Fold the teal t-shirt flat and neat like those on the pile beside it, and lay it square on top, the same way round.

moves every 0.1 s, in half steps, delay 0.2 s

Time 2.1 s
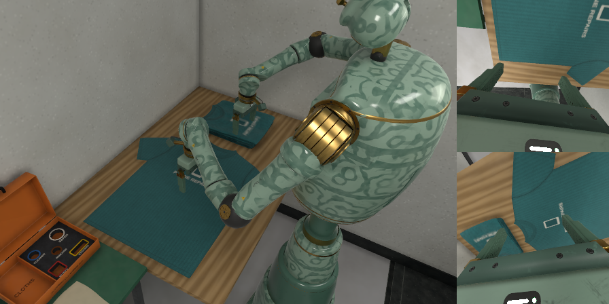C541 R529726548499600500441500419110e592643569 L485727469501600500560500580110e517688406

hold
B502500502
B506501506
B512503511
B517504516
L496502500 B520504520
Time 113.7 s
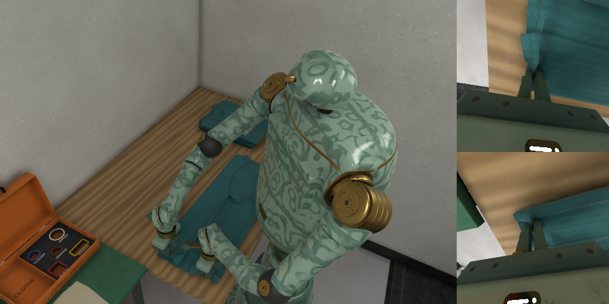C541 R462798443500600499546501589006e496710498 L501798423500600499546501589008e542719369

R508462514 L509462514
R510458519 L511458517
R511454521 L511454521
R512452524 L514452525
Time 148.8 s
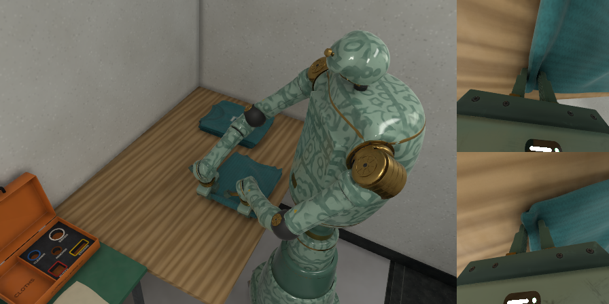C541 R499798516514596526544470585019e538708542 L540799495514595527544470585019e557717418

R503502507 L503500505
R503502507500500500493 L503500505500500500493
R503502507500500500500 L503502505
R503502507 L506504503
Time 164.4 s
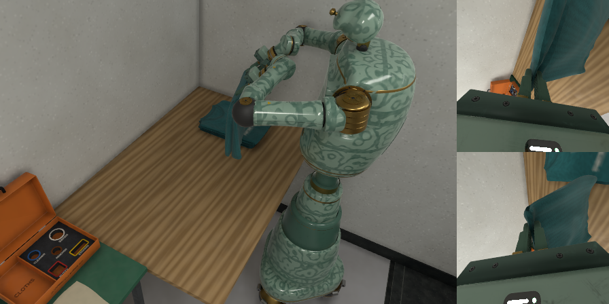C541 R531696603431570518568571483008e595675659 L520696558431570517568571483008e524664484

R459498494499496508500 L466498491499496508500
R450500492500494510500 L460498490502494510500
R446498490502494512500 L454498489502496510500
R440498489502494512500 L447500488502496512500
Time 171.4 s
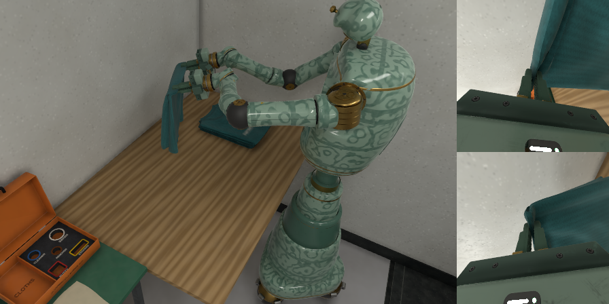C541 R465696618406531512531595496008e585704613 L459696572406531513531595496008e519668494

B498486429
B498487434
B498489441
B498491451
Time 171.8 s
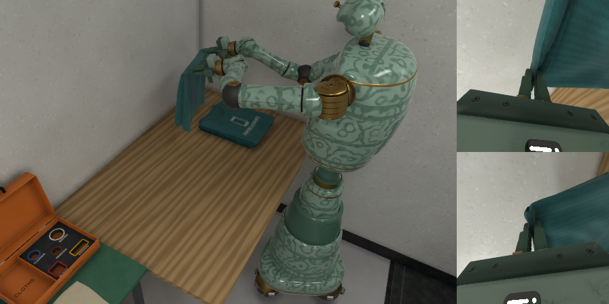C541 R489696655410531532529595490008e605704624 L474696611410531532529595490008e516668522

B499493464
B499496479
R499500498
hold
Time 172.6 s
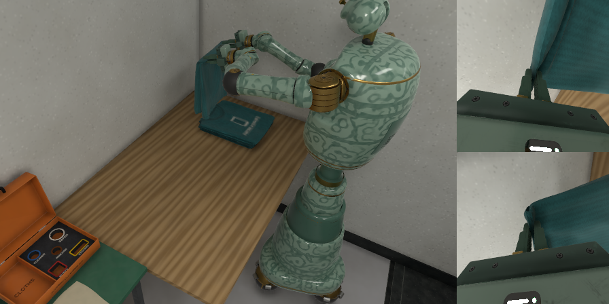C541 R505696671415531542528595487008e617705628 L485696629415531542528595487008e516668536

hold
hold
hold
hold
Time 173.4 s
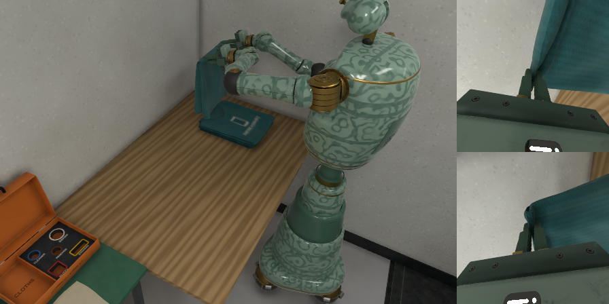C541 R505696672415531542528595487008e617705628 L485696630415531542528595487008e516668536

hold
hold
hold
hold
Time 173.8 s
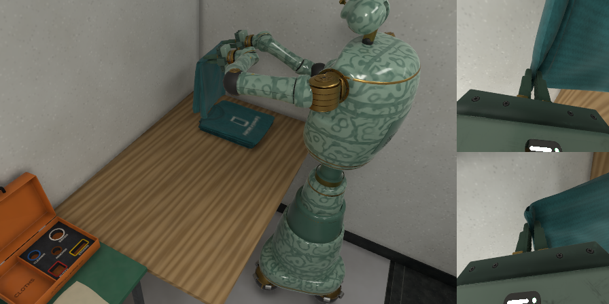C541 R505696672415531542528595487008e617705628 L485696630415531542528595487008e516668536

hold
hold
hold
hold
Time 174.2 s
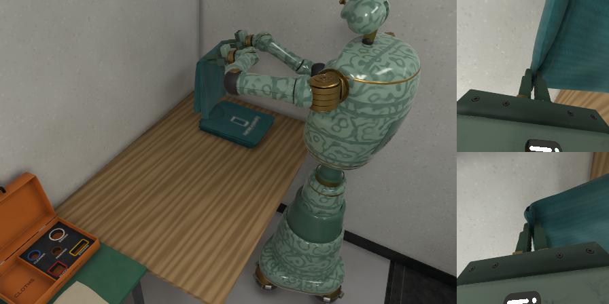C541 R505696672415531542528595487008e617705628 L485696630415531542528595487008e516668536

hold
hold
hold
hold
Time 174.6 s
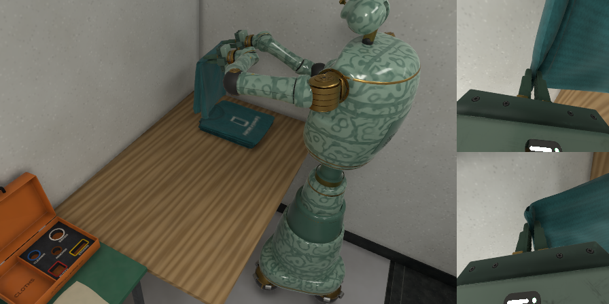C541 R505696672415531542528595487008e617705628 L485696630415531542528595487008e516668536

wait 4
R498500504 L498500504
R494500512 L493502510
R488504521500500503500 L485506521
R484510529 L481508528501500502500
R479514535501500504500 L480514534501500504500
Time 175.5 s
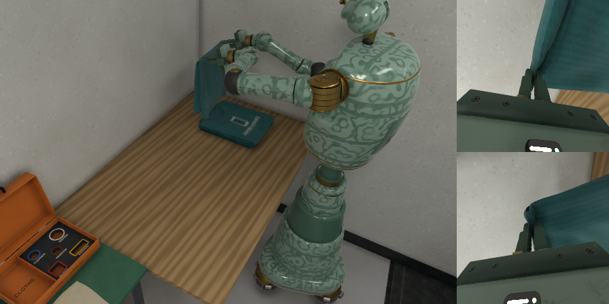C541 R504696673414531542528595487008e616703630 L484697631415531542528595487008e518668539

R479520535 L479520535501500504500
R483526534502502503500 L482526533502500503500
R489530530502502503500 L487532529502502503500
R494536522502500503500 L492536523502502506500
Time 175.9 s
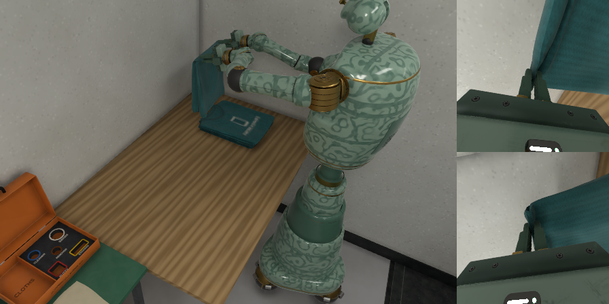C541 R499700681414529542526596487008e613697633 L479701639414529542526596488008e523670546

R497540520501500504500 L496540518
R499538516501500504500 L499540513502500503500
R501534509502500503500 L501536509502500503500
R502526503 L501528504
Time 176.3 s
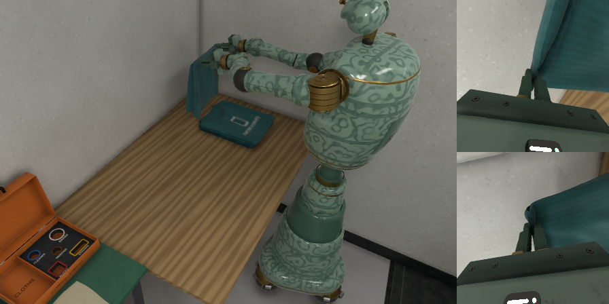C541 R497709686413526542523597488008e612694634 L477709644413526542523597489008e528675551

R503518500 L503518500
R506514498 L508516497
R511516495 L511516495e502502499
R514520492 L514518492
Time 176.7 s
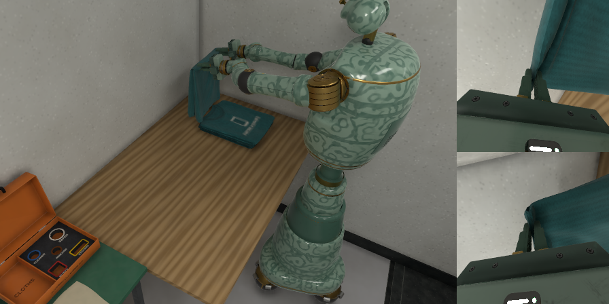C541 R498714687413525543522597489008e611694633 L477715645413525543522597489008e531678553

R517520490 L517520490499500498500
R522520489499500498500 L521520488
R523518488498500497500 L523518488499500498500
R528514485498500497500 L527516486498500497500
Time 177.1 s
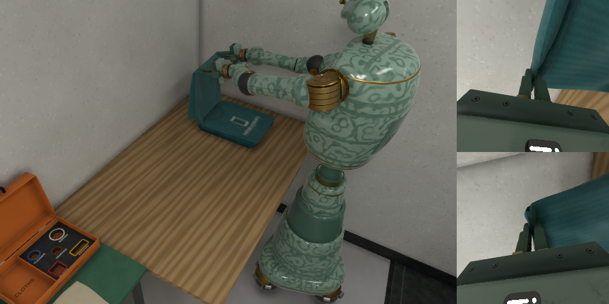C541 R501719685413525543523597489008e615700632 L480719643413526543523597489008e531679552

R532514482498500497500 L532514482496500495500
R536512481496500495500 L536512481498500494500
R538512480495500494500 L538512480497500492500
R536514481497500492500 L536514481495498494500
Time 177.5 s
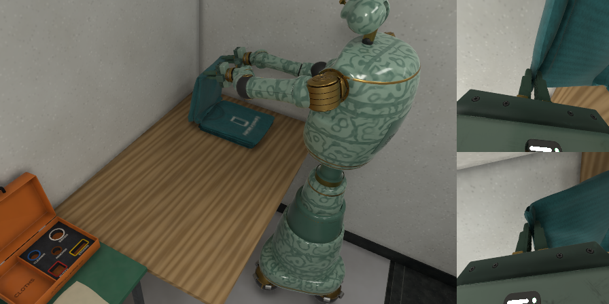C541 R507723682414529542526596487008e623707631 L487723640414529542526596487008e529682548

R534516483498500494500 L534516483496498495500e498506494
R533516484496500495500 L533518484496500495500e497506492
R531518485496500495500 L531518485496500495500
R528520485496500495500e522520486 L529520486498500494500
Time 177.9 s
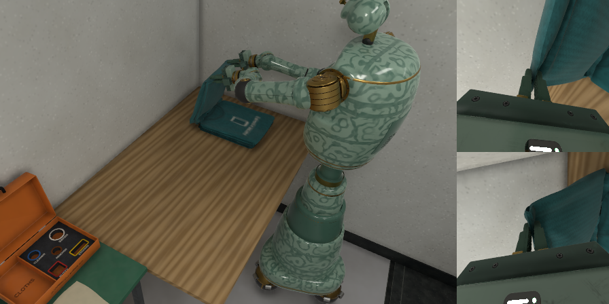C541 R515726678416534541531594485008e630713629 L494726636416534541531594485008e528683546

R527520486498500497500 L527518486499500496500
R523518488498500497500 L525518487498500497500
R522518489498500497500 L522518489498500497500
R519516492 L519516492498500497500
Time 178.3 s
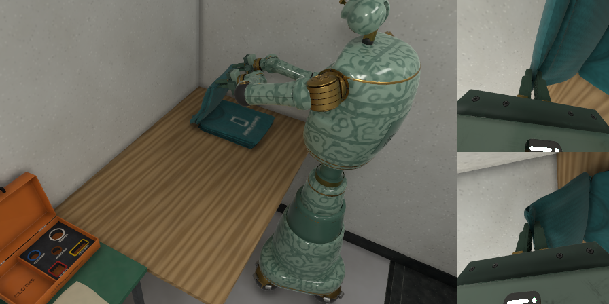C541 R521731675417538541534592483008e635717627 L500731633417538541535592484008e528687544

R514512492499500498500 L516514491
R509508496 L508506494
R503502498 L503502498
hold
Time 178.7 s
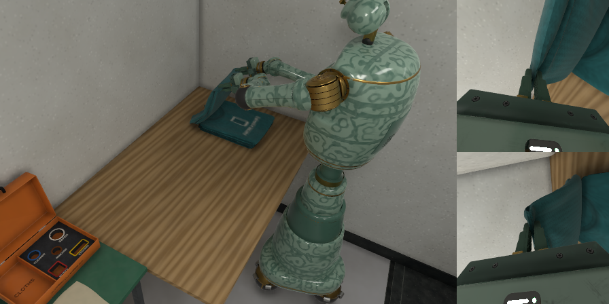C541 R525734673418540540536592482008e638719626 L504734631418540540536591482008e529689543

hold
hold
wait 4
R508504497499500498500 L506504495499500498500
R514512492 L513512493
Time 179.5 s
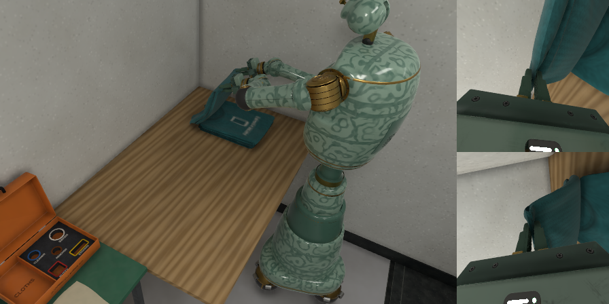C541 R525734673418540540536592482008e638719626 L504734631418540540536591482008e529689544

R517516490499500498500 L516516491499500498500
R519518492 L517518490499500498500
R520518490500500497500 L519518489499500498500
R522522489499500496500 L522520489499500498500
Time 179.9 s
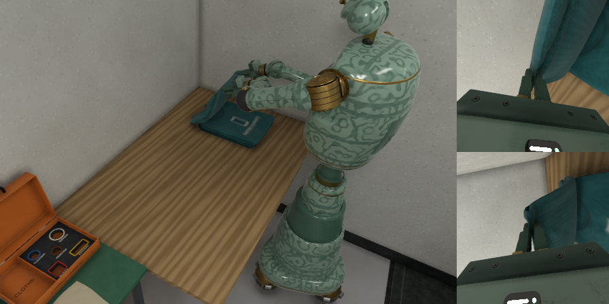C541 R528737672418542540537591482008e641721625 L507738630419542540538591482008e530691543

R522522489 L523522488498500497500
R523524488498500497500 L526524489498500497500
R525526487 L526526489498500497500e507512500
R528528485498500497500 L527528486498500497500e509512499
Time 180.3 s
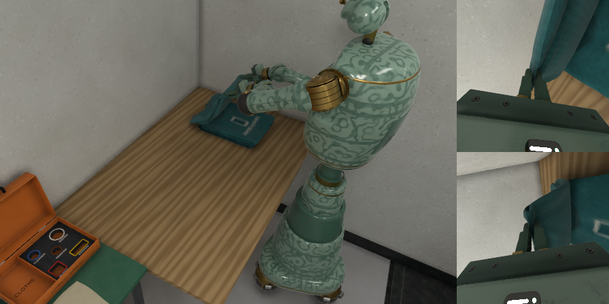C541 R533742669419544539540590481008e645723623 L512743627419544539540590481008e532695542

R529528486498502497500 L527528486498500497500e510514497
R529528486498502497500 L529530486499500496500
R531530485498500497500 L531530485499500496500
R531530485496500495500 L531530485496500495500
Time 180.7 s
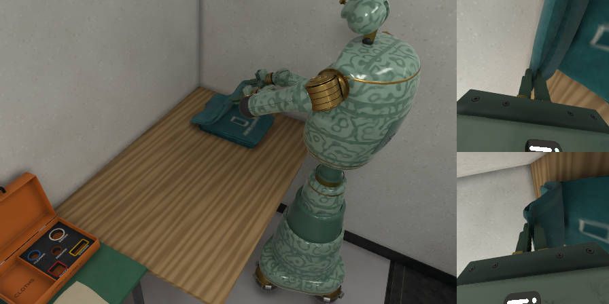C541 R539749666421547539542589479007e651726620 L518749624421547539542588480007e534698541

R531532485496500495500 L531532485496500495500
R531532485498500494500 L533532484496500495500
R533532484498500494500 L533532484496500495500
R533532484496500495500e524508482 L533534484498500494500
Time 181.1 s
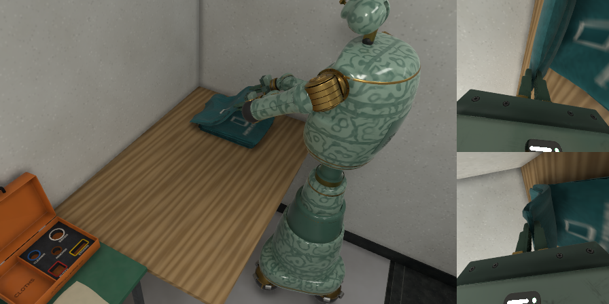C541 R546756663422550538545586478007e657727618 L525756621422550538545586478007e537702540

R533534484496500495500 L533534484498500494500
R531534485 L533532484496500495500
R531532485498500494500 L531532485496500495500e514512499
R531532485497500492500 L531532485498500494500e513512501
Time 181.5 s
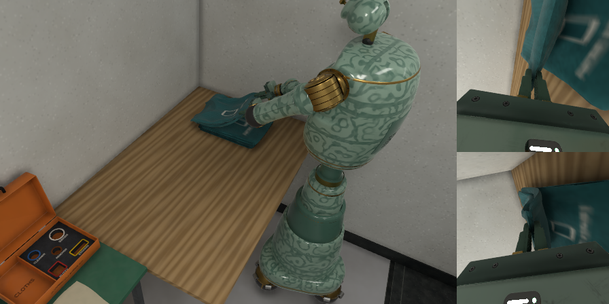C541 R553763660424553537548585476007e662729615 L532764618424554537549584476007e541706539

R531530485496500495500 L531530485498500494500e514512499
R531530485496500495500 L531530485495500494500
R528528487498500494500 L528528487495500494500
R528530487497500492500 L526530489498500494500
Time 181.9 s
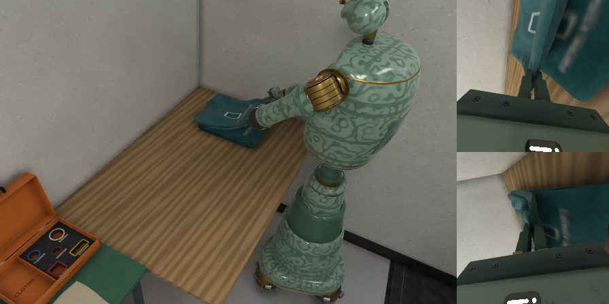C541 R559770657426557536551582475007e668729613 L539771615427558536552582475007e544709539

R523528488496500495500 L523530488498500494500
R522528489496500495500 L522526489496500495500
R520526490498500494500 L520524490496500495500
R519526492 L519526492
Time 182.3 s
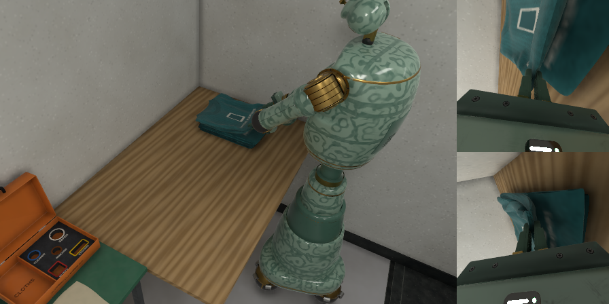C541 R564777654429561535555579473007e671730611 L544777612429561535555579473007e548712538

R517524493498500497500 L516526491499500496500
R515522494498500497500 L514524492
R511520495 L511520495498500497500
R509518496499500498500 L509518496
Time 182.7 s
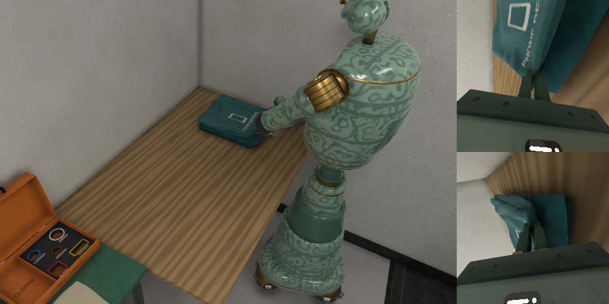C541 R568782652431563534557577472007e673730610 L547783610431563534557577473007e551714538

R506512498 L508510497
R503504498
hold
hold
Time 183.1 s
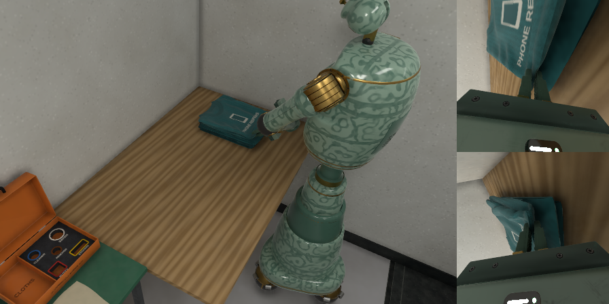C541 R569785652431564534557577472007e673730610 L549785610431564533558577472007e552715538

hold
R502500499 L502500499
R504500499 L503500498
R508502497500500500500 L506502498501500502500
R508502497501500502500 L508502497
R508502497 L509502496501500502500
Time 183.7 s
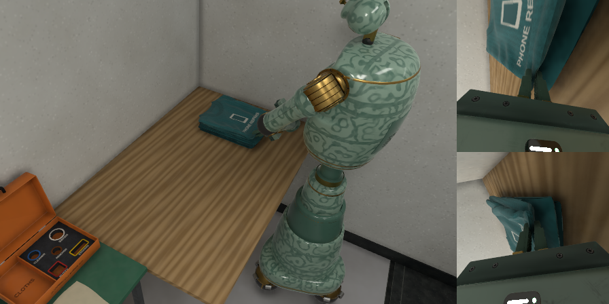C541 R570785652431564534557577472007e674730610 L549786610431564534557577472007e553715538

R509502496501500502500 L508500497501500502500
R508502497 L506500498501500502500
R506502498501500502500 L506500498501500502500
hold
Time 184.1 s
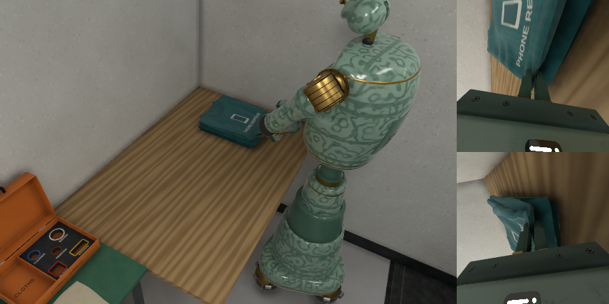C541 R571785651429562534556579473008e675730609 L551786609430562534556578473007e554716538

hold
L502500499
hold
R502500499500500500510 L502500499500500500507
R502500499500500500506
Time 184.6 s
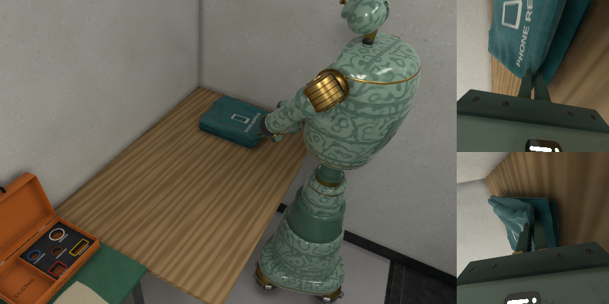C541 R572786651429561535555579473008e676730608 L551786609429562535556579473007e555716538

R500498500500500500503 L500500500500500500507
L500500500
hold
hold
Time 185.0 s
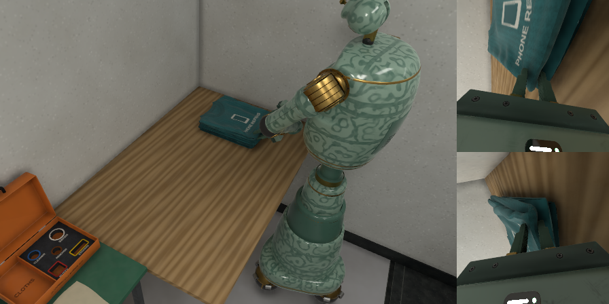C541 R572786651429561535555579473021e676730608 L551786609429562535556579473022e555716538

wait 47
R506498498499500498500 L506498498499500498500
R511498495499500496500 L511496495498500497500e493498500
R517496490497500492500 L517494490496500495500e492498499
R521492488496500491500 L519492489497500492500
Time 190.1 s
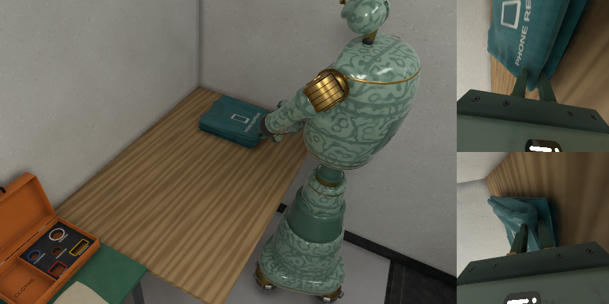C541 R573786650430563534556578473021e677730608 L552786609430563534557578473022e554716538

R521488485496500491500 L521488485496500491500
R520482480495500489500 L519484479493500487500
R514472478491500484500 L514474478491500484500
R508464477490500480500e491502491 L508464477492500481500
